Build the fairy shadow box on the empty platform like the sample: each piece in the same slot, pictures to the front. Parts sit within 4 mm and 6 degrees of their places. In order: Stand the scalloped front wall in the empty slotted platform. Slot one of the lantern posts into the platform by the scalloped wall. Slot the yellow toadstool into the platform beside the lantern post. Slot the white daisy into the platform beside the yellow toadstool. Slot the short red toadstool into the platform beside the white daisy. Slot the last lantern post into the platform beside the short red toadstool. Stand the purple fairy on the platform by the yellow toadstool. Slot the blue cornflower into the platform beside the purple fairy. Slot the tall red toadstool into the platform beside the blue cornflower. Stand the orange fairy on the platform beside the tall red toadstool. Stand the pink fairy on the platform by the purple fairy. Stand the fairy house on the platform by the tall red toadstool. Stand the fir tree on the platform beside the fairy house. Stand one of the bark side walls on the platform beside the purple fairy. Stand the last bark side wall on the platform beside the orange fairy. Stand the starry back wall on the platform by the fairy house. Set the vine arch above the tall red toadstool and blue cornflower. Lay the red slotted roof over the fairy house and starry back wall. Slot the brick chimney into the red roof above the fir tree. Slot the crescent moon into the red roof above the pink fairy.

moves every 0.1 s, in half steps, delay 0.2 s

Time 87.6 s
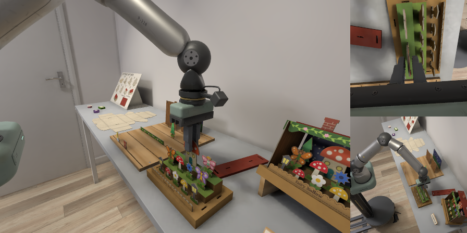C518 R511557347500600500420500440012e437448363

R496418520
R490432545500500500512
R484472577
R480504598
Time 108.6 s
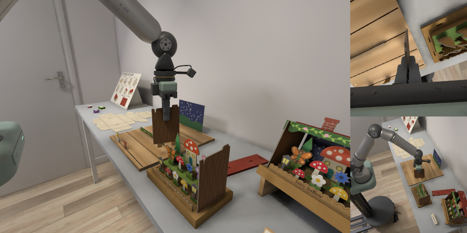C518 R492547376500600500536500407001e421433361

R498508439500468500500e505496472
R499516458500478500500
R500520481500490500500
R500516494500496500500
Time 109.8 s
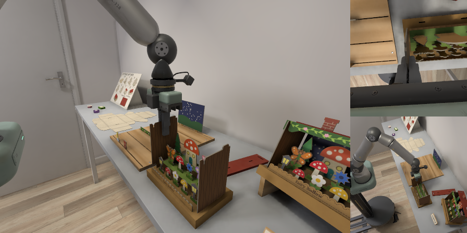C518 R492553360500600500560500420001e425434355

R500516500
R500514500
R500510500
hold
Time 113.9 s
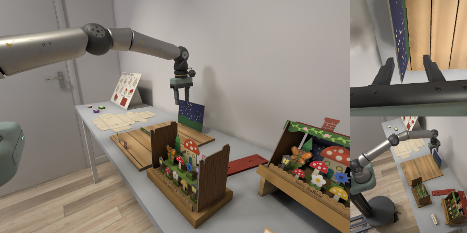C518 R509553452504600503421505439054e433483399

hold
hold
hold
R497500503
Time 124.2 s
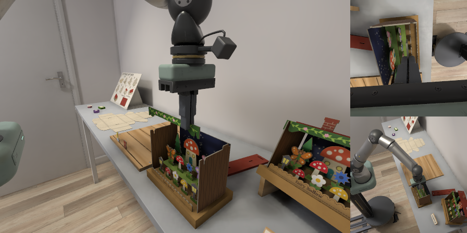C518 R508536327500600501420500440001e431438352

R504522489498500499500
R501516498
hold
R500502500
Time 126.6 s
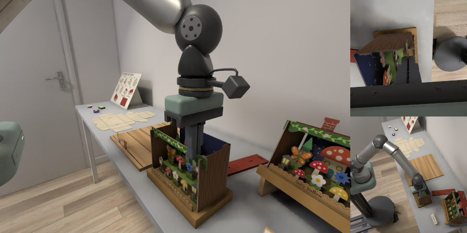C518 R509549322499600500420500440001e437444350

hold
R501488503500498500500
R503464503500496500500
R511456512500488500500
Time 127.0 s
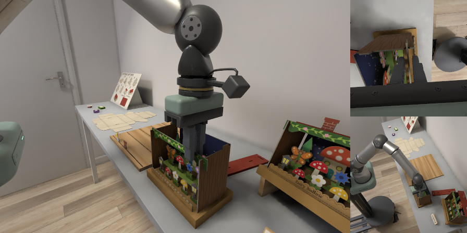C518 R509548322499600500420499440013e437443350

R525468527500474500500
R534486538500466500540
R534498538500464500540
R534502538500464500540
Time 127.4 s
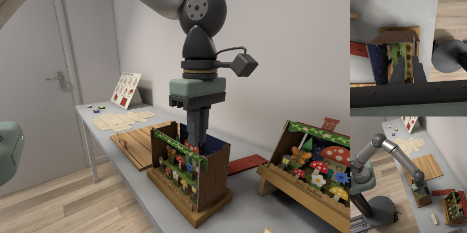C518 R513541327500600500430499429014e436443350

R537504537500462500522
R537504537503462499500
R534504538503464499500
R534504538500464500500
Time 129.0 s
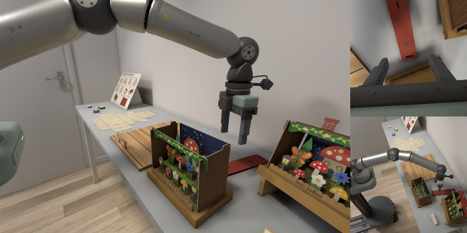C518 R544560360500600500534500406076e458479353

R503546503500498500500
R499526502
R500510500
hold
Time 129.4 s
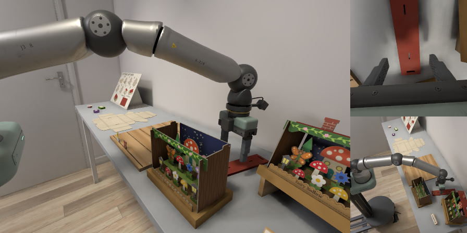C518 R545572362499600500539500408076e460486354

hold
hold
hold
R500516500
R500534500
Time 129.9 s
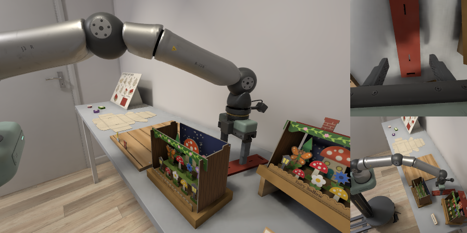C518 R546573362500600500539500408076e460487354

R500542500
R502538501
R502532501501500498500
R500522500
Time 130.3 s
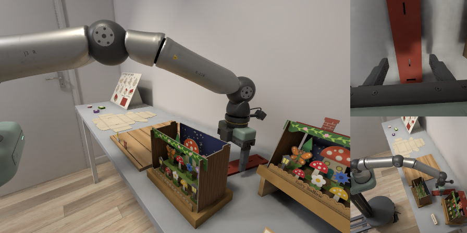C518 R546581362499600500539500408076e461492353

R498510499
hold
hold
R500500500500500500460
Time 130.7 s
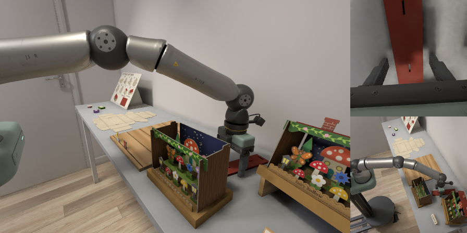C518 R546584362500600500539500408076e461493353

R500500500500500500460
R500500500500500500460
R500500500500500500490
R500488500500500500490
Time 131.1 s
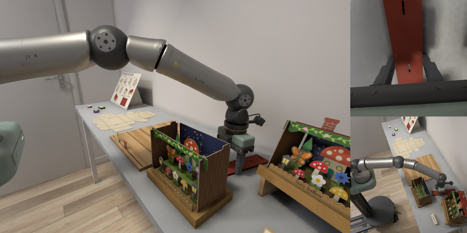C518 R546584362500600500539500408051e461493353

R500468500500500500490
R500444500
R498420499500502500500
R494404498500506500500
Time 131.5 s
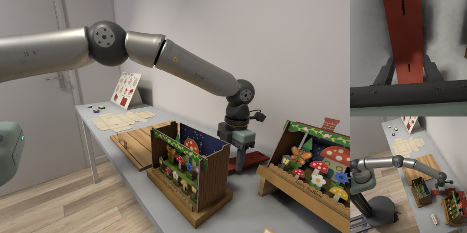C518 R546577362500600500539500408051e460488353

R490398497500510500500
R485400495499514502500e477438505
R478400495501520503500e472438508
R474408496502526501500e469436505
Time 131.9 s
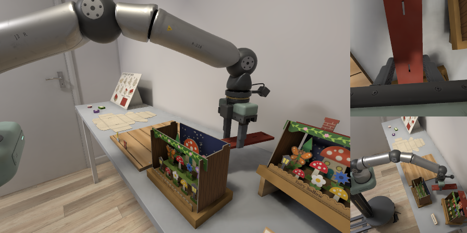C518 R543555361500600500532500405051e456474354

R469420492500530500500
R467436492499532502500
R466450494499534502500
R466462494500536500500
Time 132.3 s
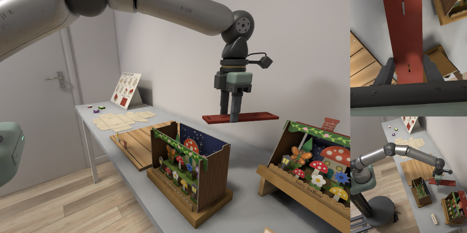C518 R537537359500600501510501400051e448460355

R465470491500536500500
R463478492499534502500
R465484491499534502500
R464488493500536500500
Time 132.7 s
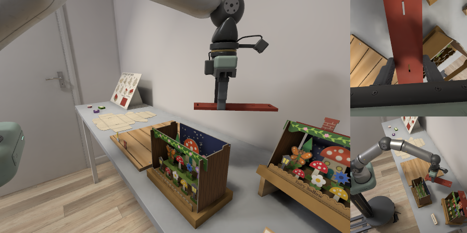C518 R529530358500600500482500402051e441450357

R465492491500536500500
R464494493500534500500
R465498491500534500500
R464502493499536502500
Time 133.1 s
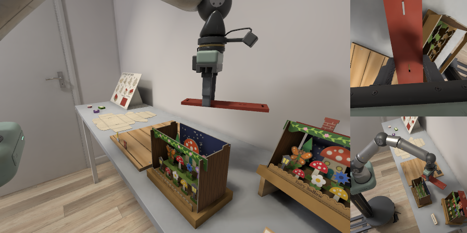C518 R521528356500600501456501410051e434443358

R464504493499536502500
R464512493500534500500
R465522491498534499500
R468536494500530500500
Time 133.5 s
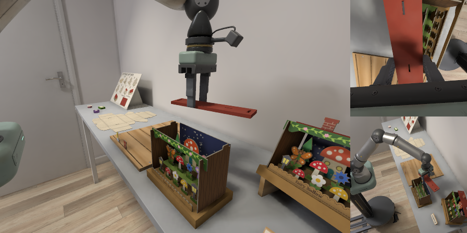C518 R513529354500600501433501426051e428439360

R476550497500524500500
R486550498500516500500
R494540498
R499522497
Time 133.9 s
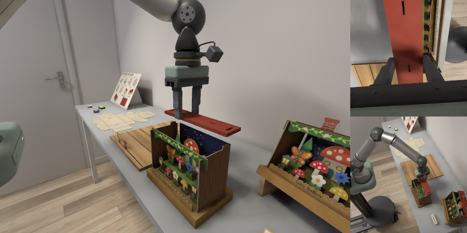C518 R508539353500600500420500439051e428439362

R500510500
R499504502
hold
hold
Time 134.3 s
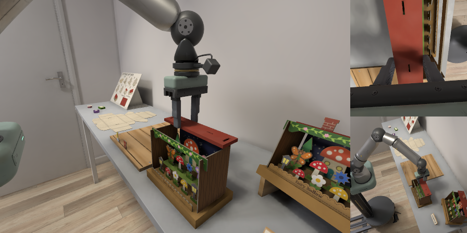C518 R507542353500600500420500440051e429440362

R500504500
R499508502
R499510502
R500512500
R501510498
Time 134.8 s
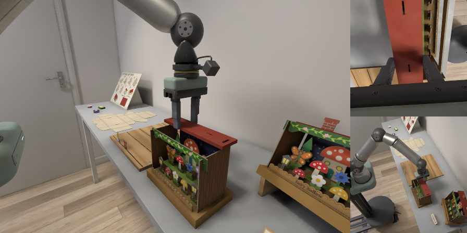C518 R507544353500600500420500440051e429440362

R501508498
R500504500
hold
hold
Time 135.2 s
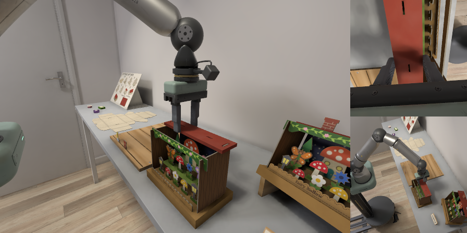C518 R507545353500600500420500440051e430441363

R500502500500500500513
hold
hold
R500500500
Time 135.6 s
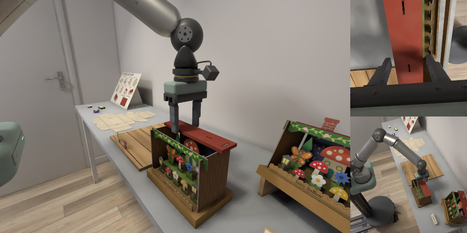C518 R507546353500600500420500440064e430441363

R500496500
R500474500
R494456505
R468464523
R436486543499500502460
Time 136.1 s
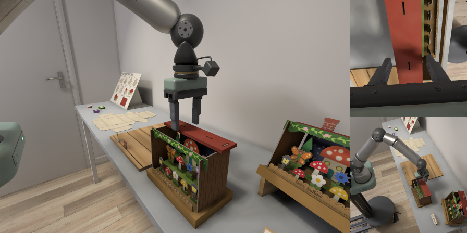C518 R507540354500600500420500439064e427439362

R421506553499500502460
R418520554500500500466
R417526556
R415526557
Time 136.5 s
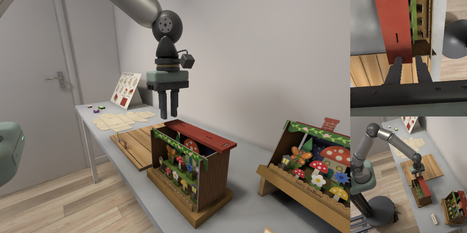C518 R491541364500600500420500439024e416432365

R417526558
R417526556e456486520
R418530554e461490523
R421536553
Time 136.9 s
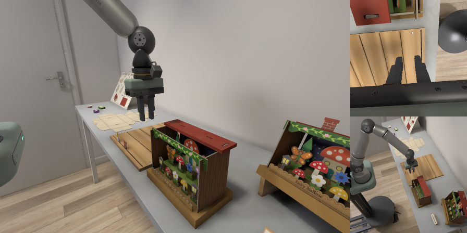C518 R472547377500600500420500439022e405428369

R426548550
R433560546
R446572538
R460582527
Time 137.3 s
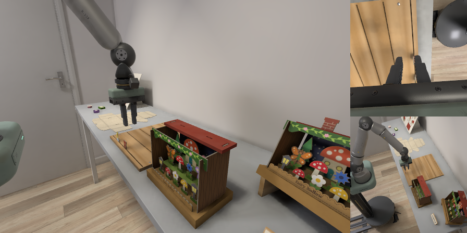C518 R456557388500600500420500439022e400428375

R479578514
R490568505
R497550501
R500534500
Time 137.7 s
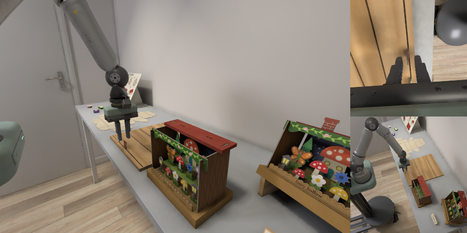C518 R450574392500600500420500439022e408436383

R500516500
hold
hold
R500500500500500500478
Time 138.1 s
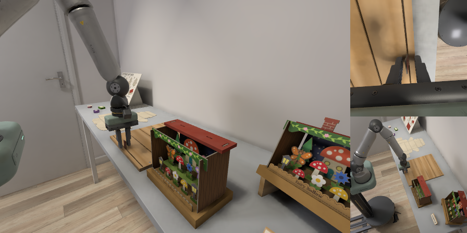C518 R450579392500600500420500439022e411439384

hold
hold
hold
R500496500
R500480500
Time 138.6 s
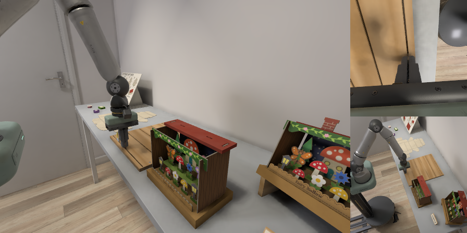C518 R450579392500600500420500439001e411439384

R501458498
R506434495
R513416492
R526410483
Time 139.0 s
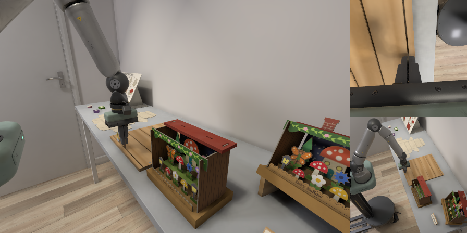C518 R450572392500600500420500439001e405434381

R539414475
R550426468
R561436460
R571448455
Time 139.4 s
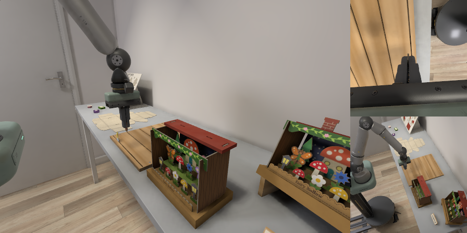C518 R457553388500600500420500439001e399426372

R576458453
R579468449
R581476448
R582480446
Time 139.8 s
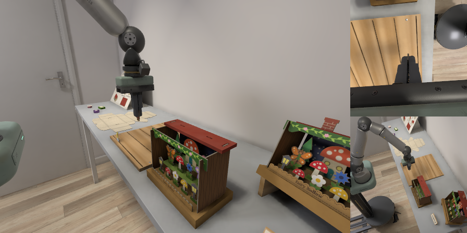C518 R473542377500600500420500439001e404426367

R582480446
R581482448
R578484451
R568490458
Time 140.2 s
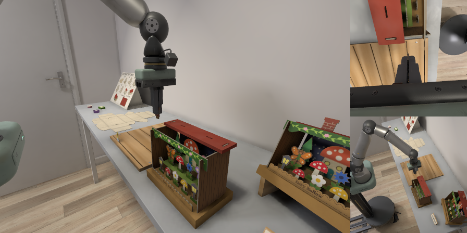C518 R491537365500600500420500439001e416431365

R553500464
R532510479
R513518492
R504514499
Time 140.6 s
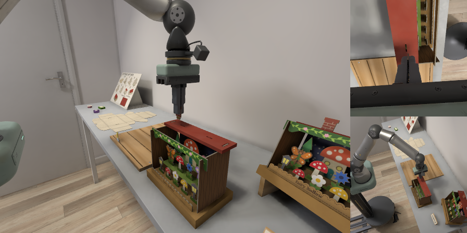C518 R505536356500600500420500440001e425437363

hold
hold
hold
hold
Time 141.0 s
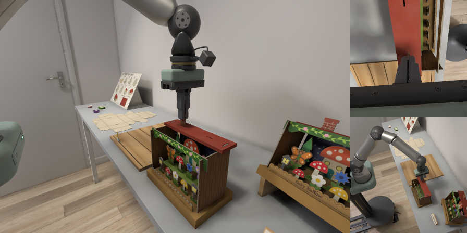C518 R506538356500600500420500439001e426438363

R498506499500502500500
R498510499
R499512502
R500512500
R500510500
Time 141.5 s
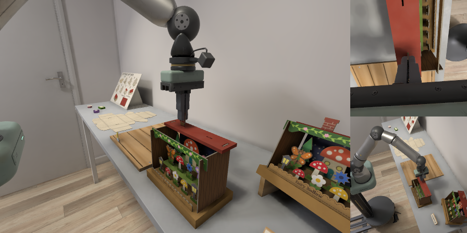C518 R505540356500600500420500440001e426438364

R500508500
R500506500
hold
hold
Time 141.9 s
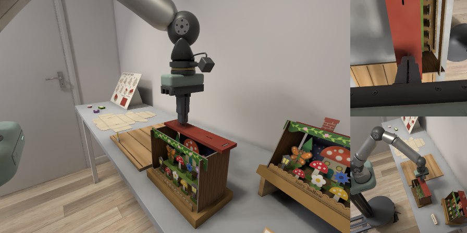C518 R505542356500600500420500440001e427439364

R500502500500500500512
hold
hold
hold
R501486498
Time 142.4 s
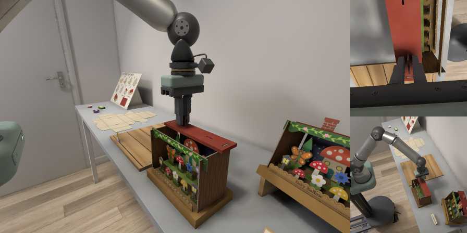C518 R505542356500600500420500440013e427439364

R501464498
R497438501
R496418505
R478434518
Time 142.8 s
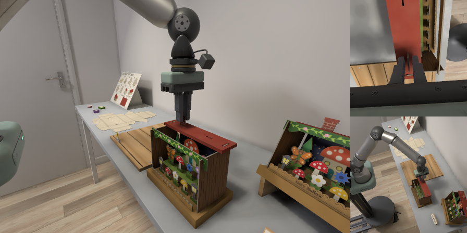C518 R505537356500600500420500440013e424436363

R448478540
R428514557500500500509
R424530560
R425534558
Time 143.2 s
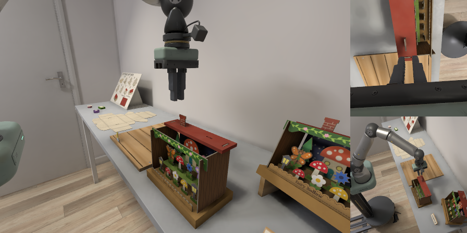C518 R497527362500600500420500440014e413429363

R425534558
R425532558e459490518
R425532558
R424534560
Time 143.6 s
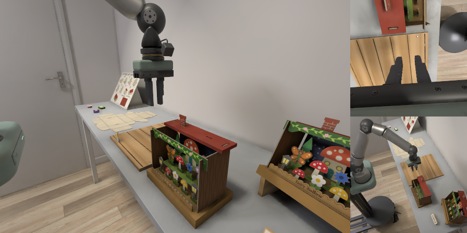C518 R480534375500600500420500440022e404426367

R425534558
R425534558
R425534558
R428536557
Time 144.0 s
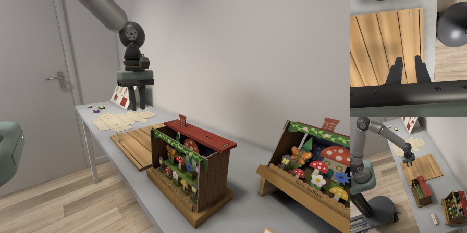C518 R464542388500600500420500440022e396425370

R430540557
R433550554
R439560548
R450572539
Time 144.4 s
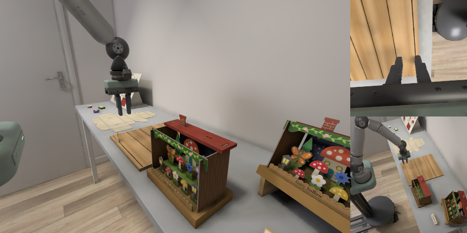C518 R448550401500600500420500440022e391426376

R464582527
R480582517
R491572508
R497556501
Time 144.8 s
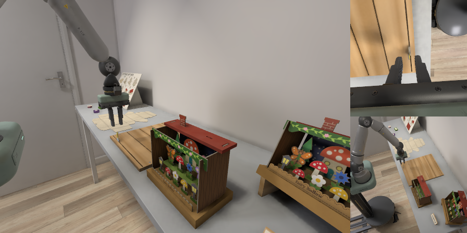C518 R438567409500600500420500440022e395434387

R500540500
R500522500
R500508500500498500500
hold
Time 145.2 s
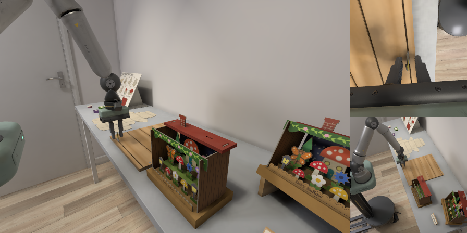C518 R437579409500600500420500440022e400440392

hold
R500500500500500500478
hold
hold
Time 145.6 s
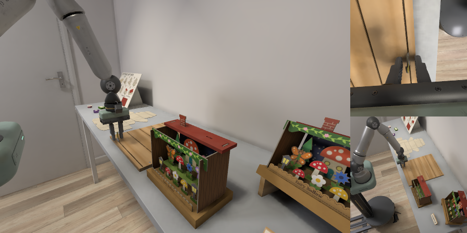C518 R437579409500600500420500439020e400440392

hold
R500488500
R501466498
R506442494
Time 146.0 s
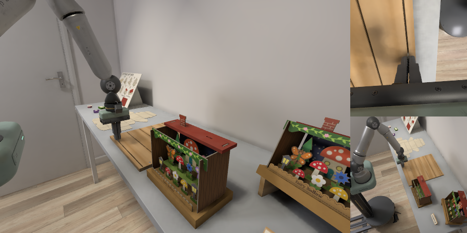C518 R437579409500600500420500439002e400439391

R517420485
R534414473
R547420458
R560434448
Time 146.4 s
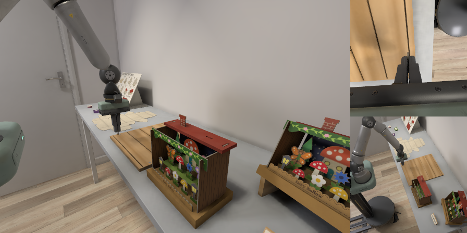C518 R440565407500600500420500439002e393430382

R569448442
R574458437
R575466434
R576472432
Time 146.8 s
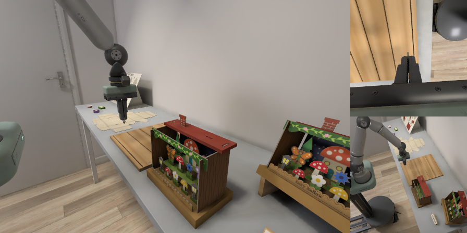C518 R454551395500600500420500439002e396426373

R578476432
R579476430
R579474430
R578474432
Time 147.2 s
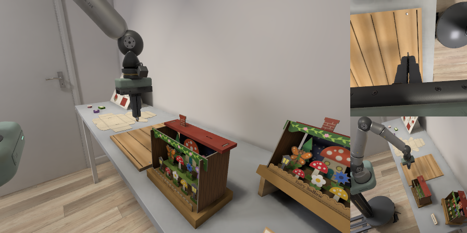C518 R471544380500600500420500439002e404427368

R577476434
R578476432
R578476432500502500500
R578476432
